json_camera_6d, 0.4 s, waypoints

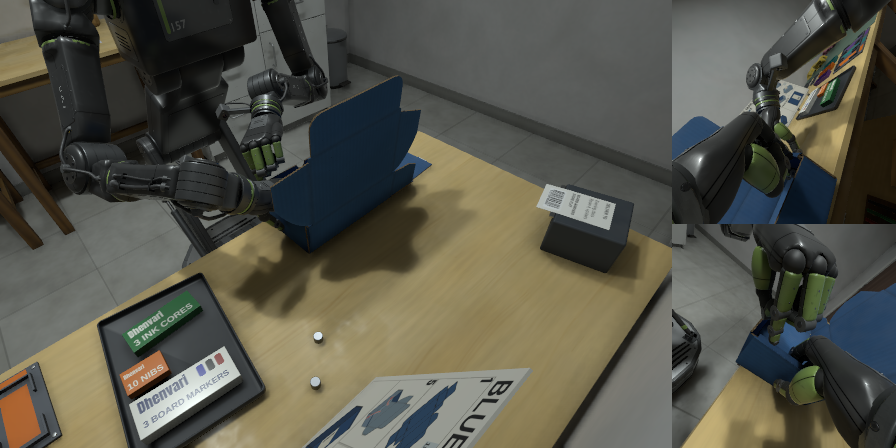R -101 -2 751, 14 63 76, 70 -61 37, 7, tips 16 39 124, 20 60 124, 4 61 123, -12 61 121, -28 62 109. L -134 -72 745, 22 96 17, 18 -21 96, 0, tips 21 -43 81, 18 -44 123, 6 -44 74, -10 -41 66, -23 -39 60. Base. Camera 1327, -5 -72 -70
{"right": {"position": [-0.101, -0.002, 0.751], "rotation": [-0.698, -0.479, 0.532, 0.701, -0.607, 0.373], "gripper": 0.007, "thumb": [0.016, 0.039, 0.124], "index": [0.020, 0.060, 0.124], "middle": [0.004, 0.061, 0.123], "ring": [-0.012, 0.061, 0.121], "little": [-0.028, 0.062, 0.109]}, "left": {"position": [-0.134, -0.072, 0.745], "rotation": [-0.958, 0.186, 0.218, 0.178, -0.208, 0.962], "gripper": 0.000, "thumb": [0.021, -0.043, 0.081], "index": [0.018, -0.044, 0.123], "middle": [0.006, -0.044, 0.074], "ring": [-0.010, -0.041, 0.066], "little": [-0.023, -0.039, 0.060]}, "base": [0.000, 0.000, 0.000]}

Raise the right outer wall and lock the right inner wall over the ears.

{"right": {"position": [-0.101, -0.002, 0.753], "rotation": [-0.697, -0.480, 0.533, 0.702, -0.610, 0.368], "gripper": 0.000, "thumb": [0.020, 0.074, 0.105], "index": [0.020, 0.037, 0.113], "middle": [0.005, 0.054, 0.121], "ring": [-0.012, 0.056, 0.119], "little": [-0.028, 0.061, 0.109]}, "left": {"position": [-0.134, -0.057, 0.762], "rotation": [-0.959, 0.180, 0.220, 0.175, -0.234, 0.956], "gripper": 0.000, "thumb": [0.022, -0.044, 0.081], "index": [0.020, -0.036, 0.119], "middle": [0.006, -0.044, 0.075], "ring": [-0.010, -0.040, 0.067], "little": [-0.022, -0.039, 0.061]}, "base": [0.000, 0.000, 0.000]}
